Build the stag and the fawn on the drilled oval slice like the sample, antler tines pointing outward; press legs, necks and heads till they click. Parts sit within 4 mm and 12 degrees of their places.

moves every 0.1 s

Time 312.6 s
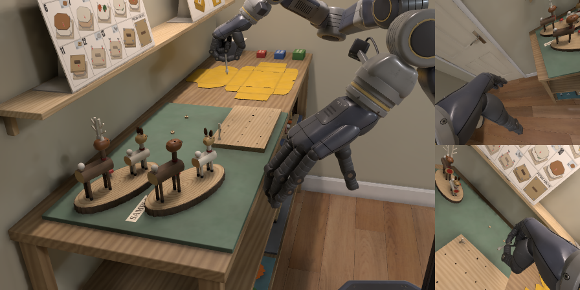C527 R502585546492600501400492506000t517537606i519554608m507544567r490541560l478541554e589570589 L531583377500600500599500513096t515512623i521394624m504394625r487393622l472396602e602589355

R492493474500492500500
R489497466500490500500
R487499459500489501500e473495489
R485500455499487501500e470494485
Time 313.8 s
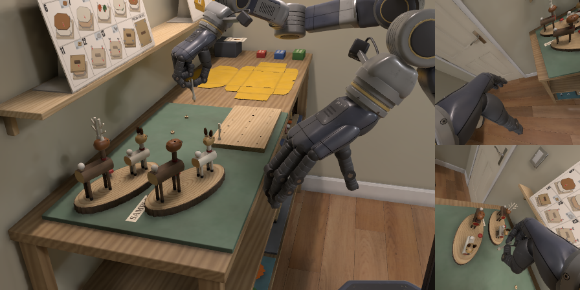C527 R480584487494600496414493449000t517537606i519554608m507544567r490541560l478541554e551562564 L531583377500600500599500513096t515512623i521394624m504394625r487393622l472396602e602589355

R485499452500488501500
R485499452499488501500
R485500455499489500500
R486501458500490500500e485492461
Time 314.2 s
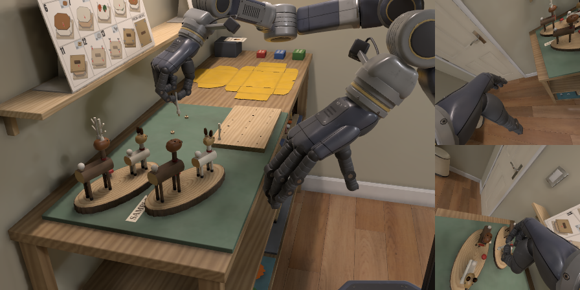C527 R472584466495600495425493434000t517537606i519554608m507544567r490541560l478541554e541559547 L531583377500600500599500513096t515512623i521394624m504394625r487393622l472396602e602589355

R490506466500492501500e490495469
R494512478499495501500
R497515489499497501500
R499513497
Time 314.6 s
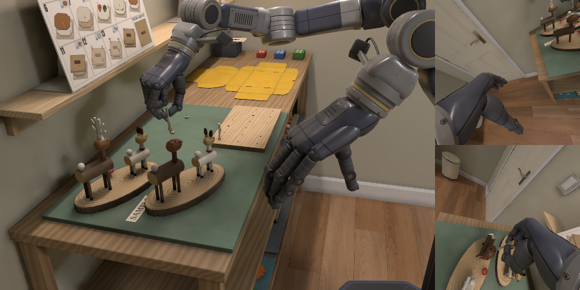C527 R469589456494600495430492429000t517537606i519554608m507544567r490541560l478541554e538559537 L531583377500600500599500513096t515512623i521394624m504394625r487393622l472396602e602589355

R501509501
Rt502502499i501497498
hold
hold
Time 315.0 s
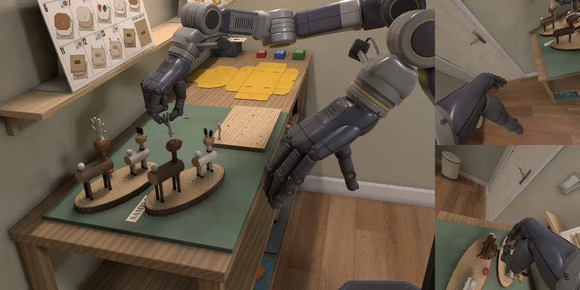C527 R469591457494600494430492429000t518537606i519553607m507544567r490541560l478541554e538561537 L531583377500600500599500513096t515512623i521394624m504394625r487393622l472396602e602589355

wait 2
R501499502
hold
R501499502
hold
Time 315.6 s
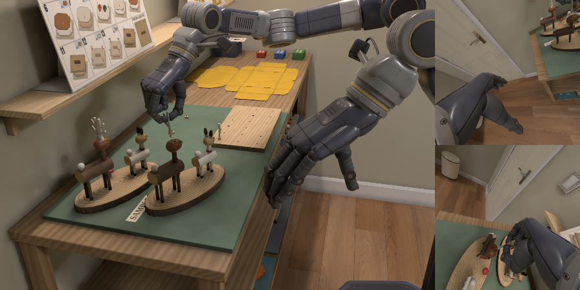C527 R469591457494600494430492429000t519537606i519553607m507544567r490541560l478541554e538561537 L531583377500600500599500513096t515512623i521394624m504394625r487393622l472396602e602589355

hold
R502501502
R503502503
R502503502
R500503501
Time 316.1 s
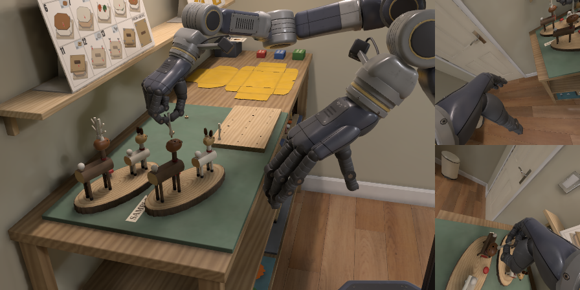C527 R470592457494600494430492429000t519537606i519553607m507544567r490541560l478541554e539562538 L531583377500600500599500513096t515512623i521394624m504394625r487393622l472396602e602589355

R500503500
R500503500
R501503501
R503503501
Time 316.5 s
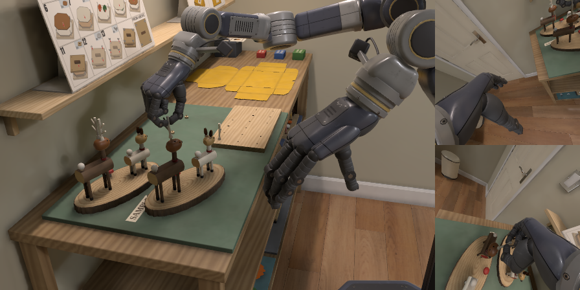C527 R469594457494600494430492429000t519537606i519553607m507544567r490541560l478541554e539562538 L531583377500600500599500513096t515512623i521394624m504394625r487393622l472396602e602589355

R502502501
R501501502
hold
hold
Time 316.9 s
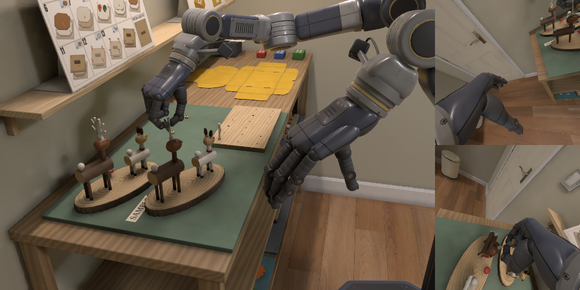C527 R469595457494600494430492429000t519537606i519553607m507544567r490541560l478541554e539563538 L531583377500600500599500513096t515512623i521394624m504394625r487393622l472396602e602589355

hold
Rt500501500i500499500
Rt499500500i500499500
Rt500498500i500502500
Rt500497500i500503500
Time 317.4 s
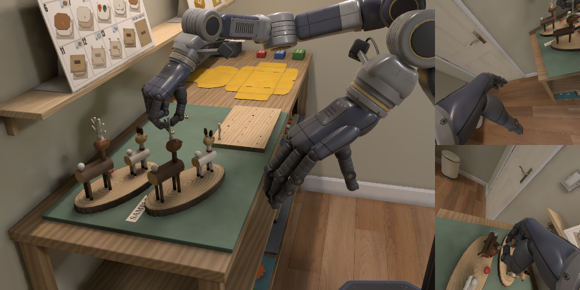C527 R469595457494600494430492429000t518535606i519554608m507544567r490541560l478541554e539563538 L531583377500600500599500513096t515512623i521394624m504394625r487393622l472396602e602589355

Rt501496500i500504499
Ri499506500m500500501r500500501l500500501
Rt500499500m500500504r500500502l500500502
Rt499500500m500500505r500498503
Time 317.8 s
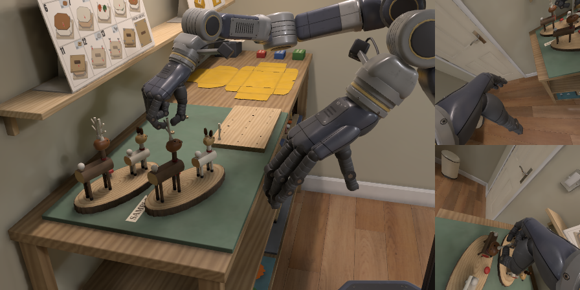C527 R469595457494600494430492429005t519532606i519560608m507543570r490541561l478541556e539563538 L531583377500600500599500513096t515512623i521394624m504394625r487393622l472396602e602589355

Rm500500505r500498503l500500502
Rr500499503
R501494501l500500502
R501484502500501500500r500501502l501498503
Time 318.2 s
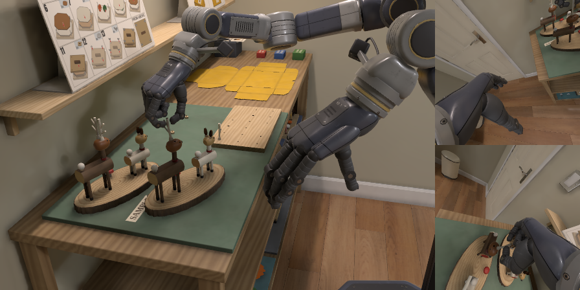C527 R469594457494600494430492429005t518533606i518561608m507543573r490539564l478541557e539563538 L531583377500600500599500513096t515512623i521394624m504394625r487393622l472396602e602589355

R504480507500503500500m499500501
R508482516500506500500l500499501e502491515
R511487528500509500500e506494526
R515494539500513500500
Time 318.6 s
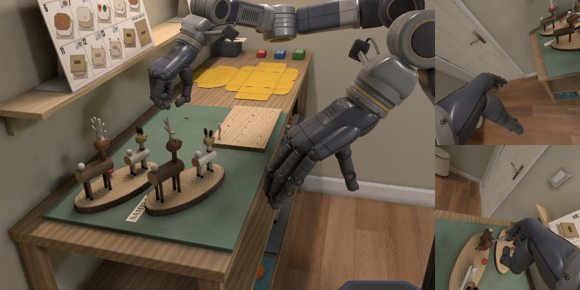C527 R473586466493600495422492438005t518533606i518561608m506543574r490540566l478539559e540559544 L531583377500600500599500513096t515512623i521394624m504394625r487393622l472396602e602589355

R517498544500516500500l501500500
R517499543500517499500
R517500542500517499500e516502530
R516500541500517500500
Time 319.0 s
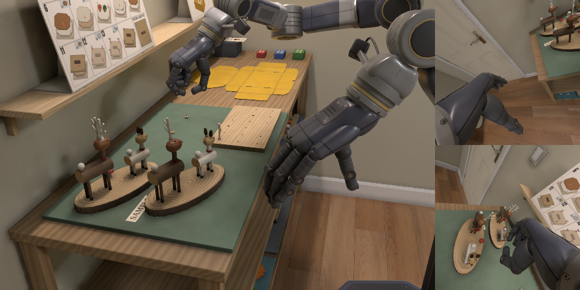C527 R479586483493600496410492457005t518533606i518561608m506543574r490540566l479539560e547561559 L531583377500600500599500513096t515512623i521394624m504394625r487393622l472396602e602589355

R516499540500517500500
R516500539501517499500
R515500538501517499500e516501520
R515500537500517500500e516501518
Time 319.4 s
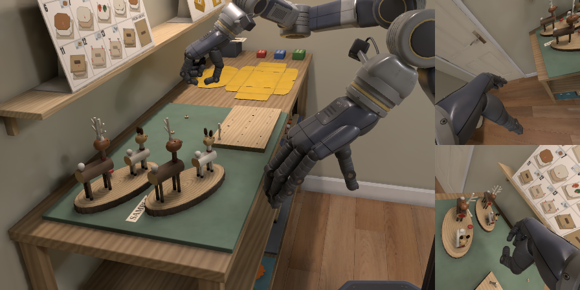C527 R487586502492600499401492485005t518533606i518561608m506543574r490540566l479539560e555563570 L531583377500600500599500513096t515512623i521394624m504394625r487393622l472396602e602589355

R514501534500515500500e515503515
R512502530500513500500e513502512
R510506525501511500500
R509511522501510499500
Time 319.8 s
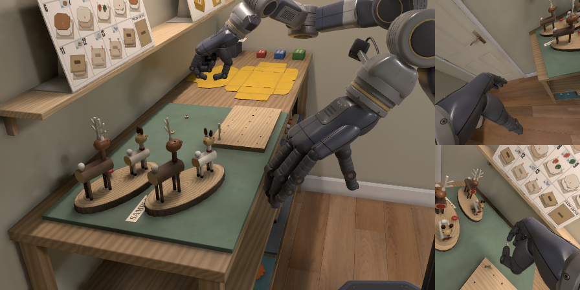C527 R492588515492600500400492505005t518533606i518561608m506543574r490540566l479539560e562565576 L531583377500600500599500513096t515512623i521394624m504394625r487393622l472396602e602589355

R508516520500510499500
R507521517500510500500
R506528514500511500500e510514502
R505533512500512500500e509515500
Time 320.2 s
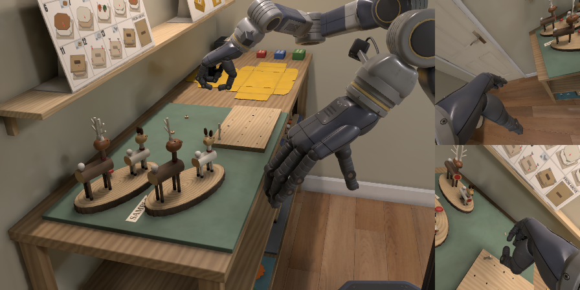C527 R495599522492600501403492522005t518533606i518561608m506543574r490540566l479539560e568571578 L531582377500600500599500513096t515512623i521394624m504394625r487393622l472396602e602589355

R504536509500510500500e509518498
R503538505501506500500e510520498
R502533503e508516497
R502524501e507511499
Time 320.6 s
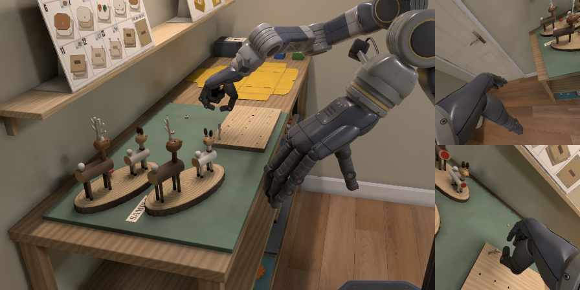C527 R496613524493600503405492529005t518533606i518561608m506543574r490540566l479539560e572578577 L531583377500600500599500513096t515512623i521394624m504394625r487393622l472396602e602589355

R501514500
R501505500
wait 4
R501500500
hold
hold
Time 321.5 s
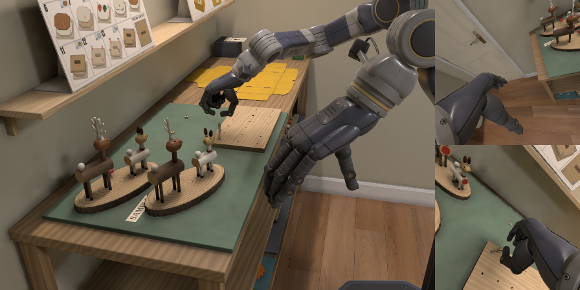C527 R496617524493600503405492529005t518533606i518561608m506543574r490540566l479539560e573580577 L531583377500600500599500513096t515512623i521394624m504394625r487393622l472396602e602589355

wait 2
L501497501
R501500500e501497499 L501494501e499495500
Re502495499 L501491500e500492501
Re503494499 L501490500e500490501
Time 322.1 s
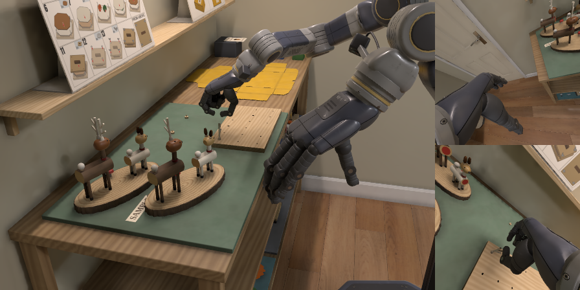C527 R496617524493600503405492529005t518533606i518561608m506543574r490540566l479539560e573579577 L531580377500600500599500513096t515512623i521394624m504394625r487393622l472396602e601587355

Re503493498 L501488500e500488500
Re504492498 L501485500e500485500
Re504491498 L501483501e499484500
Re504490498 L501482501e499482500
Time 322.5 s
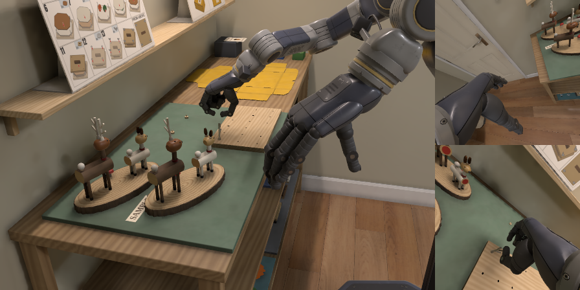C527 R496617524493600503405492529005t518533606i518561608m506543574r490540566l479539560e575575576 L531574377500600500599500513096t515512623i521394624m504394625r487393622l472396602e601581355

Re505489497 L501480501e499481500
Re505488497 L502479500e500480500
Re504488497 L502479500e499480500
Re504488497 L501479500e498479499
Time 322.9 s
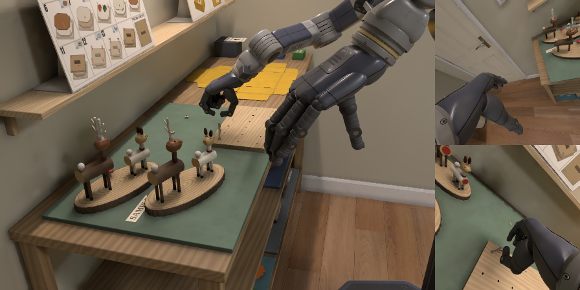C527 R496617523493600503405492529005t518533606i518561608m506543574r490540566l479539560e577570575 L531565377500600500599500513096t515512623i521394624m504394625r487393622l472396602e601572355

Re504488497 L501478501e498479499
Re504488496 L501478501e498479499
Re504488496 L501479500e499480500
Re503487496 L501481500e500481500
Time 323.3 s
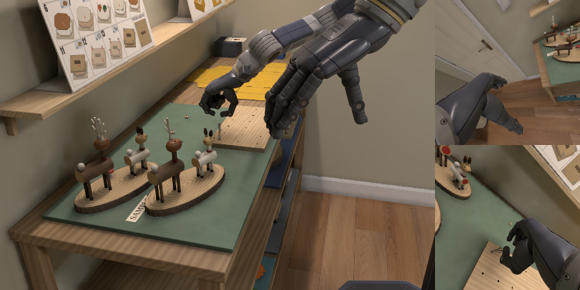C527 R496617524493600503405492529005t518533606i518561608m506543574r490540566l479539560e579565573 L531557377500600500599500513096t515512623i521394624m504394625r487393622l472396602e601562354

Re503487496 L501482500e501482501
Re503487496 L501483500e502483502
Re502488496 L502485501e501485502
Re501490497 L502487501e500488501
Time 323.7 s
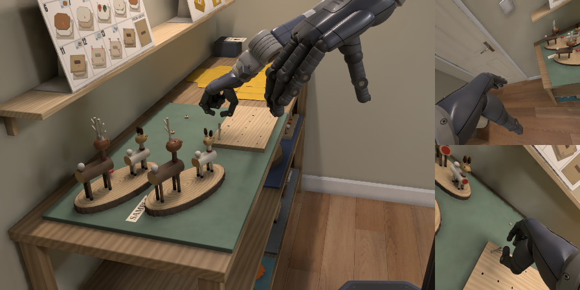C527 R496617524493600503405492529005t518533606i518561608m506543574r490540566l479539560e580559571 L531548377500600500599500513096t515512623i521394624m504394625r487393622l472396602e602555355

R501499500e501493498 L501490501e499490500
Re501495498 L501492500e499492499
L501494500e499494499
hold
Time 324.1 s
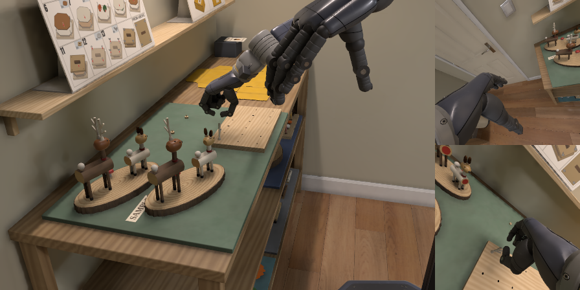C527 R496617524493600503405492529005t518533606i518561608m506543574r490540566l479539560e581557570 L531545377500600500599500513096t515512623i521394624m504394625r487393622l472396602e602552355

hold
hold
R501498501
R501498502 B500501500
R501499503 B501502500
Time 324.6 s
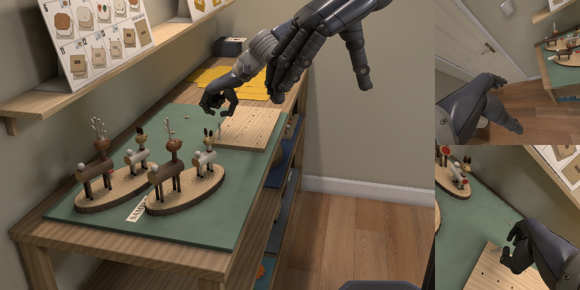C527 R496617524493600503405492529005t518533606i518561608m506543574r490540566l479539560e581557570 L531545377500600500599500513096t515512623i521394624m504394625r487393622l472396602e602551355

R502499503 B501503500
R502499504 B501504500
R502499504 B501505500
R503499505 B501505500
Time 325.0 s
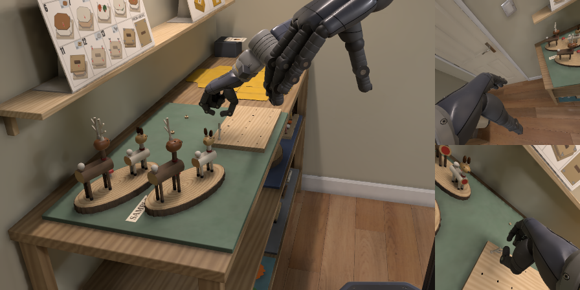C527 R496617524493600503405492529005t518533606i518561608m506543574r490540566l479539560e581556570 L530545375500600500599500513096t515512623i521394624m504394625r487393622l472396602e601551353

R503500507 B502506500
R503500508 B502507500
R503499508 B502508500
R503499508 B502508500
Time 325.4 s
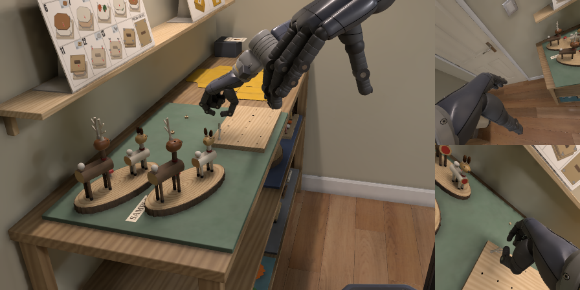C527 R496617524493600503405492529005t518533606i518561608m506543574r490540566l479539560e583556568 L529545372500600500599500513096t515512623i521394624m504394625r487393622l472396602e600551350

R504499509 B503509500
R504499510 B503510500
R504499511e505495506 L501499501 B503510500
R504500512e505494507 B503511500
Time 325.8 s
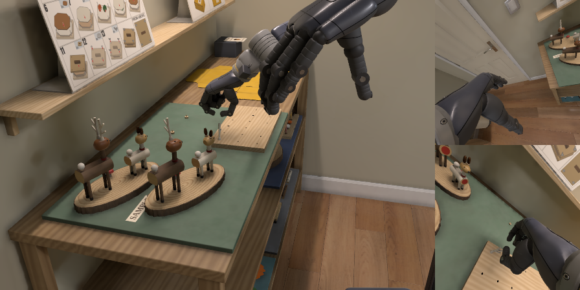C527 R496617524493600503405492529005t518533606i518561608m506543574r490540566l479539560e584555566 L528545368500600500599500513096t515512623i521394624m504394625r487393622l472396602e599551346

R504500512 B503512500
R505499513 B503513500
R505498513 B503513501
R505499513 B504513501
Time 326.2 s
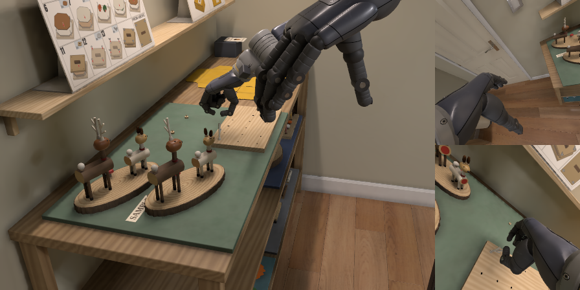C527 R496617524493600503405492529005t518533606i518561608m506543574r490540566l479539560e586553564 L526545363500600500599500513096t515512623i521394624m504394625r487393622l472396602e597551340

R505500514 B504513500
R505500515 B504514500
R505500516 B504515500
R505499515e507493507 B504515500
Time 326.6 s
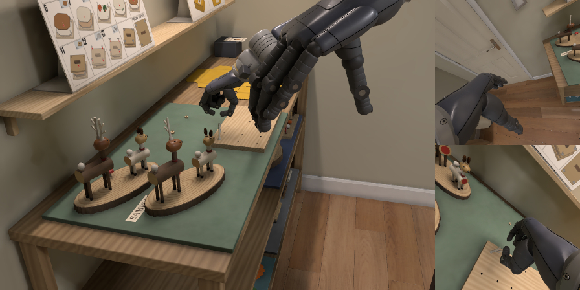C527 R496617524493600503405492529005t518533606i518561608m506543574r490540566l479539560e589552560 L524545357500600500599500513096t515512623i521394624m504394625r487393622l472396602e595551334

R505499515e507492507 B504515500
R506499516e508493507 B504516500
R506499517 B504516500
R505499516 B505516500
